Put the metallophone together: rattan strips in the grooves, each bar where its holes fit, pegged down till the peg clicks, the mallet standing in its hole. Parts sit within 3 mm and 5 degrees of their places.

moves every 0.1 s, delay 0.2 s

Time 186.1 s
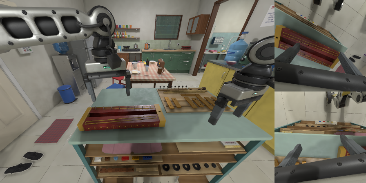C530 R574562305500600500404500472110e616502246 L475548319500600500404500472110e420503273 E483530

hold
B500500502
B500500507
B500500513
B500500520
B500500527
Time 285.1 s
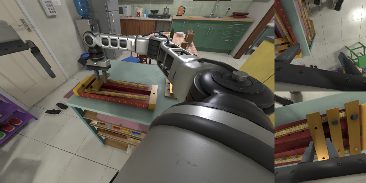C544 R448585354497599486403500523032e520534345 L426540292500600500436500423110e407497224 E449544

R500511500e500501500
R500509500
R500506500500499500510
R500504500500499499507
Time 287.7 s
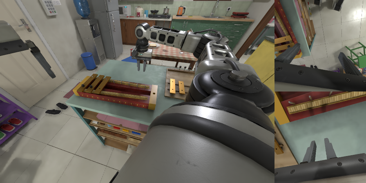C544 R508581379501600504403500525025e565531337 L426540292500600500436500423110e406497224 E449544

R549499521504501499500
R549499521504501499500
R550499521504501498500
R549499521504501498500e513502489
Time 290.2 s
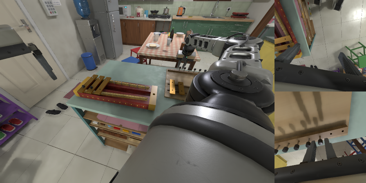C544 R584594410507597525404500528025e583531325 L426542292500600500436500423110e406497224 E449544

hold
hold
hold
hold
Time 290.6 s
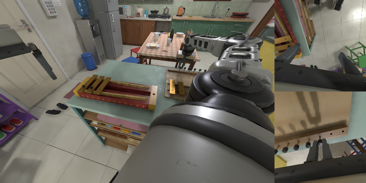C544 R584594410507597525404500528012e582531325 L426542292500600500436500423110e406497224 E449544

hold
R500492500
R499483500
R493476497500499500500
R485474493500498500500
R472481486500497500500
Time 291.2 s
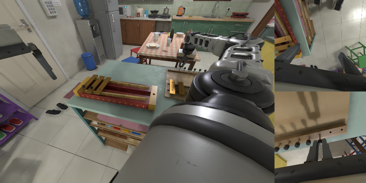C544 R584591410507597525404500528012e583530325 L426542292500600500436500423110e406497224 E449544

R460490481500496500500
R455494479500495500500
R453495478499494500500
R452496477499494500500
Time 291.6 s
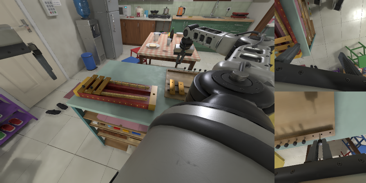C544 R572582405506596526403500523012e587530321 L426542292500600500436500423110e406497224 E449544

R452496477499495501500
R453496478499495501500
R453496478500494500500
R452496478500494500500
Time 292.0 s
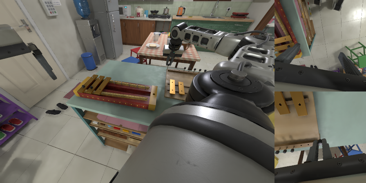C544 R551580395504596526401500515012e587529320 L426542292500600500436500423110e406497224 E449544

R453496477499495500500
R453496477499495500500
R453495478500494501500
R453495478500494501500
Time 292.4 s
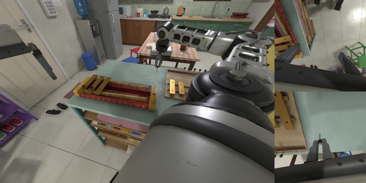C544 R530578385503596526400501507012e584529324 L426542292500600500436500423110e406497224 E449544

R453496478500495500500
R453496478500495500500
R453495478500495500500
R453495477499494500500e467499518 Le500500499
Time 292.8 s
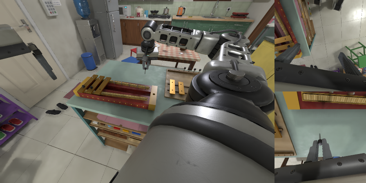C544 R509576375500596527400501498012e574530332 L426542292500600500436500423110e406497224 E449544

R453495477499494501500
R453495478500495501500
R453496478500495500500
R453495478500494500500
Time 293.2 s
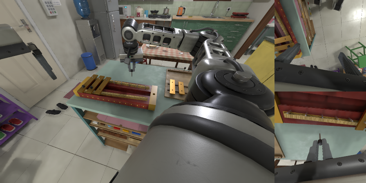C544 R488573365497597526401500490012e560530340 L426542292500600500436500423110e406497224 E449544

R453495477500494500500
R453495478500495500500
R454497478500495500500e455495502 Le500500500
R457503479500495501500
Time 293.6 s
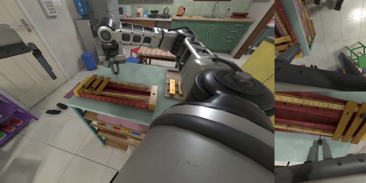C544 R467572355496597526402501481012e540530345 L426541292500600500436500423110e406497224 E449544

R463509482500496501500
R476514489500497500500
R489515495
R497510498500499501500
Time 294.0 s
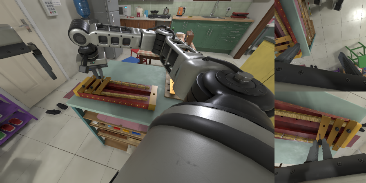C544 R448573346494597525403501475012e522530345 L426542292500600500436500423110e406497224 E449544

hold
hold
hold
R501504498
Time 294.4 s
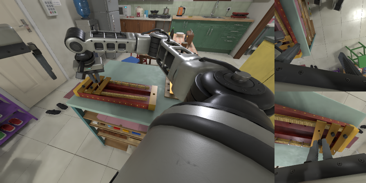C544 R445577345493597525404500473012e519532345 L426541292500600500436500423110e406497224 E449544

R502507496
R501509497
R500510499
R500512500
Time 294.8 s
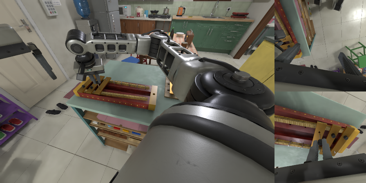C544 R445578344493597525404500473012e519532345 L426541292500600500436500423110e406497224 E449544

R500514500
R500514500
R500516500
R500516500
